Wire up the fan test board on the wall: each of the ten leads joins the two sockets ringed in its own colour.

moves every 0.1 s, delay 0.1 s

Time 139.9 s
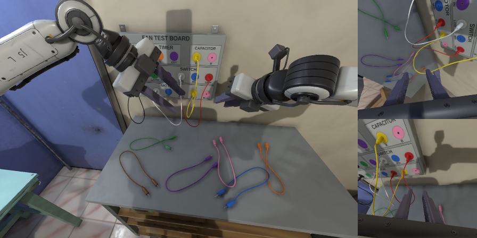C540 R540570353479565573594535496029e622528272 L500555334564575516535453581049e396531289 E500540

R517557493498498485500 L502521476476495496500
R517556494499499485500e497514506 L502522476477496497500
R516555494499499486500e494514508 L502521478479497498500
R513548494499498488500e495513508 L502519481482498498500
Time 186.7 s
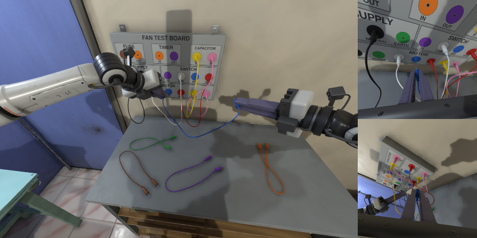C540 R549561348440527575544590503011e636545239 L484571378537565567590458490011e398538290 E500540

R499513513495505498500 L505509510501500500500
R499508509497503499500 L504506508
R499503503499502499500
R500500500
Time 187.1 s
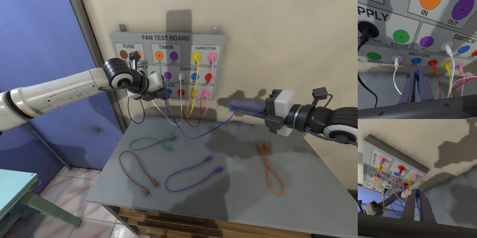C540 R548565353445533577546589495011e634550244 L486574381537564567590458490011e400539292 E500540

hold
R500500500500499500500 L499500500
hold
L500500500
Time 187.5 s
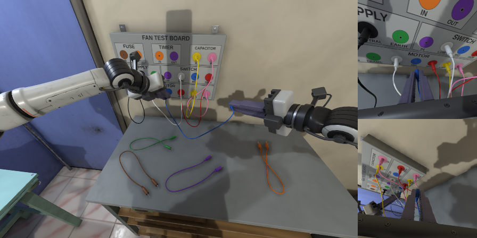C540 R548565353445533577547588495011e634550244 L485574381537564567590458490011e400539292 E500540

hold
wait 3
L501499504
L501499509501501499500
L501499510
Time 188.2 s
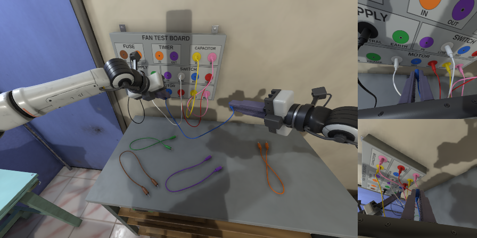C540 R548565353445533577547588495011e634550244 L486574382537564567590458490011e401539292 E500540

L501500508
L501500508
L501500509501499500500
L501500510
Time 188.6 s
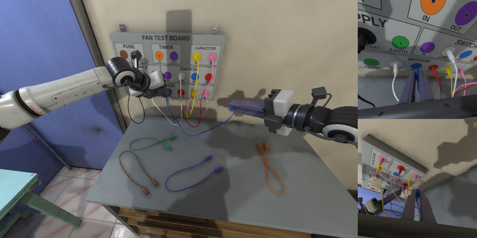C540 R548565353445533577547588495011e634550244 L486573386538563567590457489011e403540293 E500540

L501500511
L501500511
L501500513502499500500
hold
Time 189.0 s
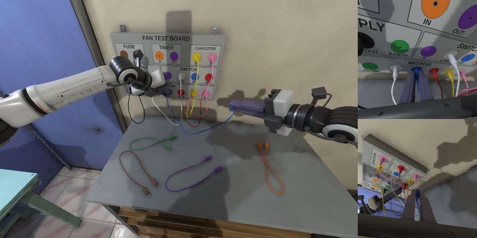C540 R548565353445533577547588495011e634550245 L487573389538563568590458489011e405540295 E500540

L500500509
L499500504502500500500
L499500498501500500500
L499500497
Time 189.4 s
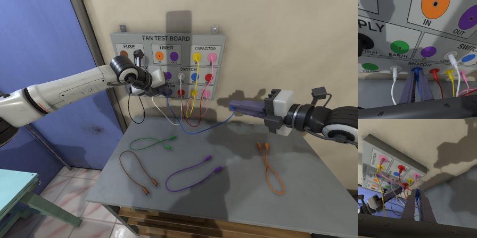C540 R548565353445533577547588495011e634550245 L486573389538563568590458489011e405540295 E500540

hold
hold
hold
L500499498500500500515
L499499498499500500500
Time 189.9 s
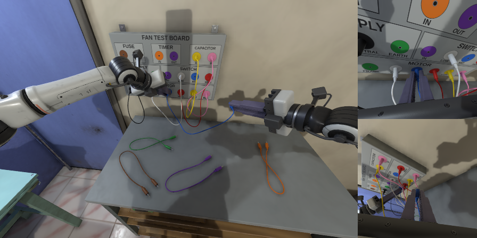C540 R548565353445533577547588495011e634550244 L486573389538563568590458489011e404540294 E500540

hold
hold
hold
hold
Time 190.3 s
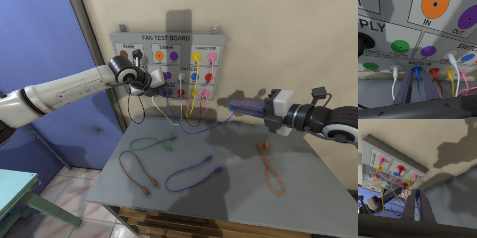C540 R548565353445533577547588495011e634550244 L486573388538563568590458489026e404540294 E500540

hold
R498497499500500499500 L499498496e496495498
R494491499500499497500 L496494491
R490481498499497494500 L493488485
R486472498499496491500 L489483479
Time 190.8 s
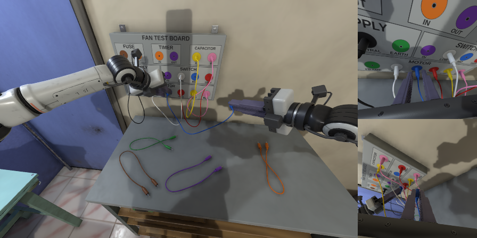C540 R547563352446535576550587496011e633550247 L485572386538563568590458489026e401538292 E500540

R481464497500496488500 L486479470
R477457498500496485500 L484478461500500499474
R474455499500497482500 L487488459499500494500
R472457501500499480500e464473561 L492505463498501486500
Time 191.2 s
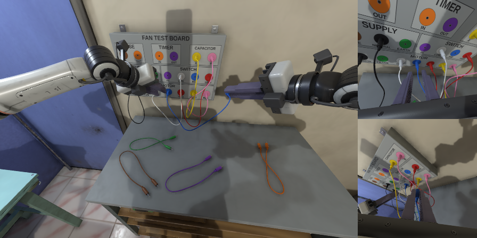C540 R538546351449546573566575499011e625548267 L479562371539562568589456489026e389536284 E500540

R470468505500502478500e454463560 L496519473497501482500
R468481509498506476500e446459555 L500524484497500482500
R471501520498507481500 L502522492497499485500
R478521533498505489500 L502516496498499490500
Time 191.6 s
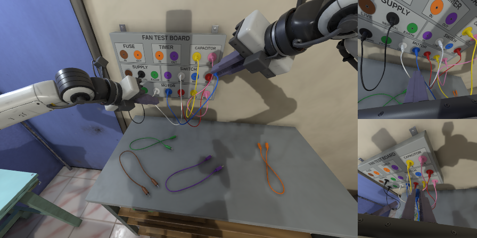C540 R524534354471561573587549494011e603532290 L478570361553553566575435491000e380545274 E500540

R485531539499502495500 L502509498499500494500
R490531538 L501504499
R492525532
R494520525501500501500
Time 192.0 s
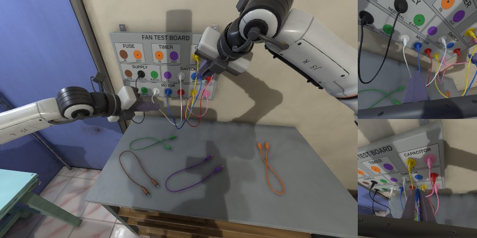C540 R518546370478565573590541490011e594536295 L478573360557549566570429492000e379547272 E500540

R496515519
R497512515 L500500500
R499508510
R500504504
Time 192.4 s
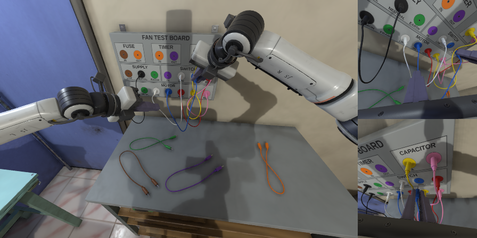C540 R516552378478564573590542490011e591539297 L478573360557549566570429492000e379547272 E500540

hold
hold
hold
hold
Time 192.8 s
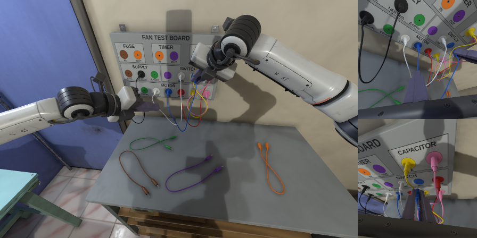C540 R516552379478564573590542490011e591539297 L478573360557549566570429492000e379547272 E500540

hold
hold
hold
R500500504
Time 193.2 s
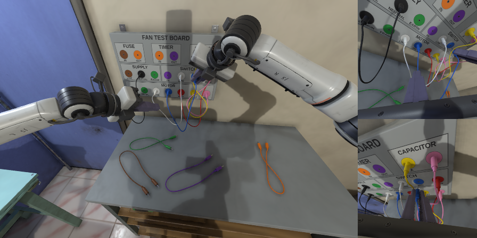C540 R516552379478564573590542490011e591539297 L478573360557549566570429492000e379547272 E500540

R501500508500501500500
R501500509
R501500508
R501500508501500500500
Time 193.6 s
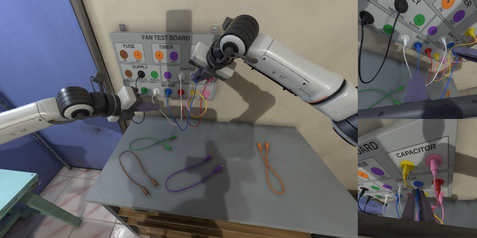C540 R516552382478564573590542490011e590539297 L478573360557549566570429492000e379547272 E500540

R501500509
R501500510
R502500512501501500500
R502500512
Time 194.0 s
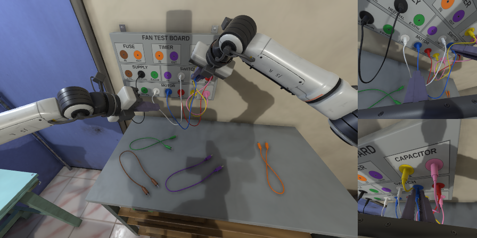C540 R516552385478564573590542490011e589539298 L478573360557549566570429492000e379547272 E500540

R502500514502501500500
R502500513
R502500509
R501500504
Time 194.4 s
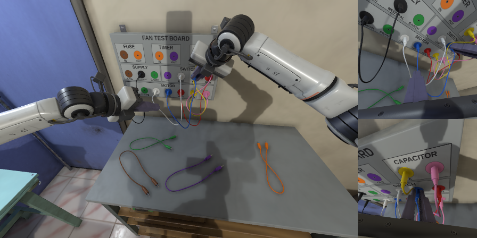C540 R516553387478565573590542490011e588538299 L478573360557549566570429492000e379547273 E500540

R500500499501500500500
R500500498
R500500498
hold
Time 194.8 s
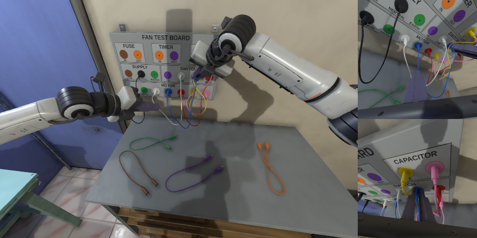C540 R516552386478564574590542490011e589539298 L478573360557550566570429492000e379547272 E500540

hold
R500500498500500500515
hold
hold
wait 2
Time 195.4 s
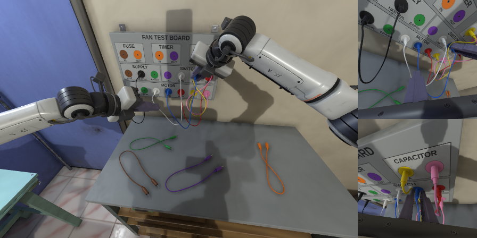C540 R516552386478564574590542490026e589539298 L478573360557550566570429492000e379547272 E500540

hold
R501498497 L500499500500501501533
R502493491 L499496499501503502500
R504486482 L498494497503505504500e496490497
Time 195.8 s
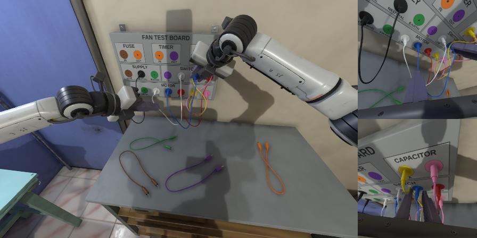C540 R517551383478564574590542490026e590538297 L478573360558550565571430491000e379546272 E500540

R506480474 L497491496504507506500
R507475464 L497489494505510507500
R507473455 L496489493506513509500
R507473449497501502523e516484491 L494491492507516511500
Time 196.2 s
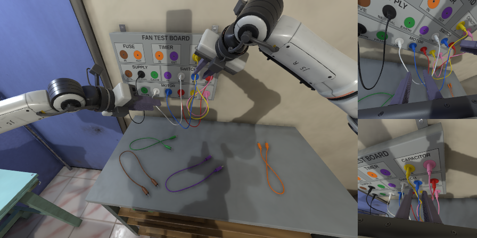C540 R520541368478563574590542490026e596534294 L476569357561552560576440475033e377542270 E500540

R507473447492503506500e512480492 L493494491508517513500
R506480452486505510500e504484496 L493499490509518514500
R503493461479508515500e500493499 L493505490509519514500
R500504468474510518500 L492512491509518514500
